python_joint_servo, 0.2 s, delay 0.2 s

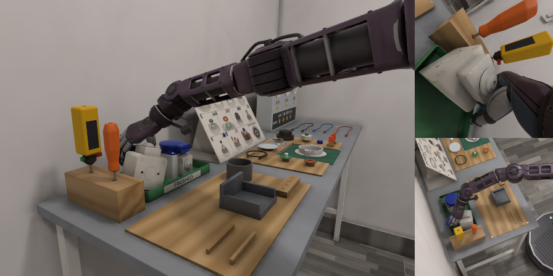R joints 78 48 -96 31 135 -42 -96, 642 -458 74, 35 -32 -88, 67 74 0, 59, tips 13 5 105, 17 79 105, 4 74 107, -10 91 100, -23 84 87. Torso joints 646. Base. Camera 268 138 283, 28 -93 -23, -96 -29 0
arm.servo_j([1.360, 0.840, -1.672, 0.532, 2.361, -0.731, -1.675])
arm.gripper.move(0.059)
arm.move_thumb(0.013, 0.005, 0.105)
arm.move_index(0.017, 0.079, 0.105)
arm.move_middle(0.004, 0.074, 0.107)
arm.move_ring(-0.010, 0.091, 0.100)
arm.move_little(-0.023, 0.084, 0.087)
torso.move(0.646)
base.move(0.000, 0.000, 0.000)

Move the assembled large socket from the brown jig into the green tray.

arm.servo_j([1.373, 0.849, -1.687, 0.562, 2.344, -0.719, -1.646])
arm.gripper.move(0.081)
arm.move_thumb(0.013, -0.015, 0.101)
arm.move_index(0.018, 0.097, 0.100)
arm.move_middle(0.003, 0.095, 0.102)
arm.move_ring(-0.010, 0.095, 0.100)
arm.move_little(-0.024, 0.093, 0.083)
